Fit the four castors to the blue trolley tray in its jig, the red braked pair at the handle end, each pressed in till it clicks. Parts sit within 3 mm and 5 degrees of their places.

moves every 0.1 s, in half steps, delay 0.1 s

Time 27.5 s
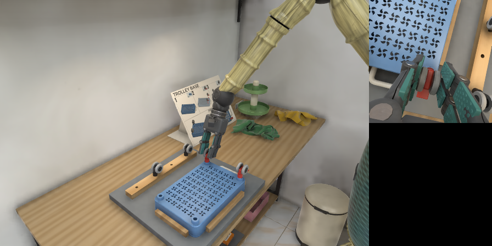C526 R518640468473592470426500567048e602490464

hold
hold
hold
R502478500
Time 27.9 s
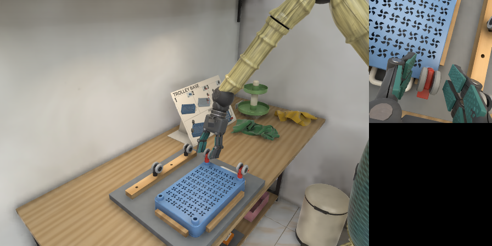C526 R518640467473592470425500567058e602490463

R500456502
R490444515497500504500
R475448533493500505500
R455466560489500509500
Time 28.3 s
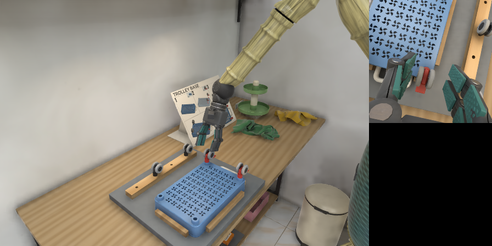C526 R516630471471590468426500567058e607486463

R443488577484500512500
R436504584484500514500
R440516581486500514500
R451532564486500514500
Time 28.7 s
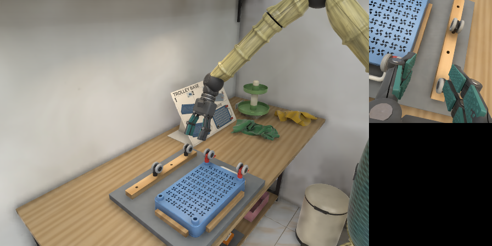C526 R503630488464584459425500566058e606498482

R466544544486502512500
R480544526488502512500
R492536511490502511500
R498520500
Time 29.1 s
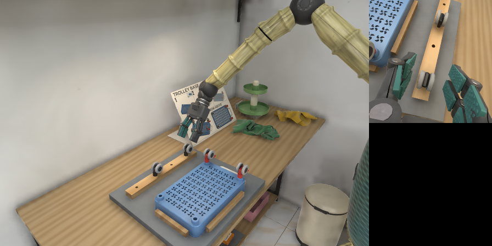C526 R498639495457576452426500567058e606510497

hold
hold
hold
R500522498
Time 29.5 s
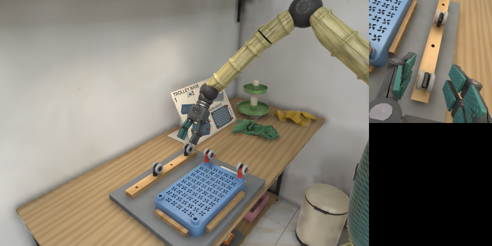C526 R498639495456576452426500567058e606511498

R501544496
R499552496
R498544498498500502492
R500532500
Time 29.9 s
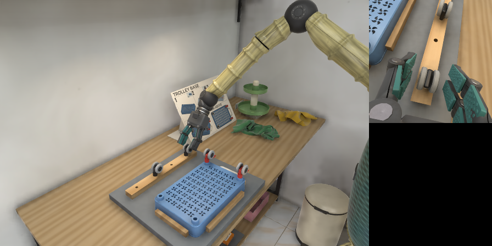C526 R498649494456575451426500567055e604518502

R502522500
R500510500
R500504498
hold
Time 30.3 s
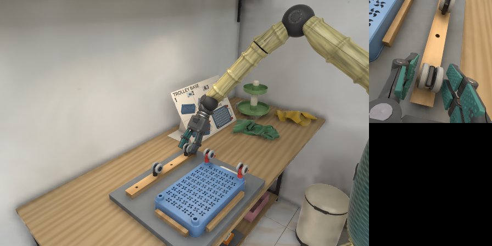C526 R498652494456575451426500567050e604520503

R500500500500500500460
R500500500500500500460
R500500500500500500460
R500500500500500500490
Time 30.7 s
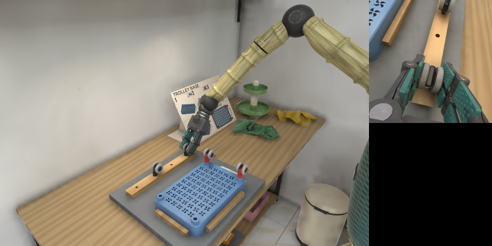C526 R498652494456575451426500567031e604520504

R500500500500500500490
R500500500502500500490
hold
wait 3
R500484500
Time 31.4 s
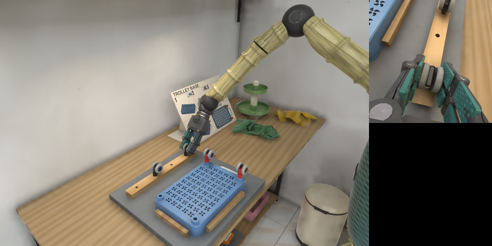C526 R498652494456575451426500567031e604520503

R500466498
R501444496
R502432488
R503428464
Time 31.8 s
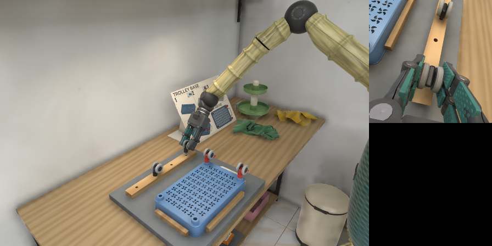C526 R498644494455575452426499567031e606513500

R505432438500500498500
R506448414
R506470400
R507488394
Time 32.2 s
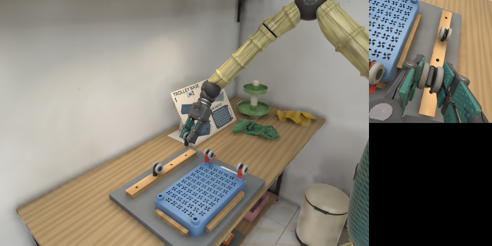C526 R499631479456576452426500567031e609501490

R509496394
R507498392
R507500390500498498500
R507500392
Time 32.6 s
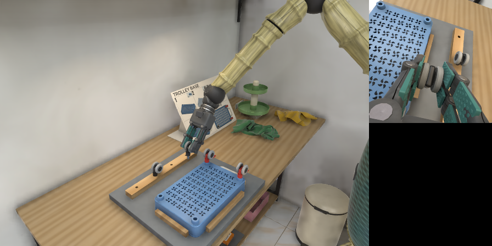C526 R500630456456576452426500567031e607497482

R507500392
R509500392500500500500
R509500392
R509498392
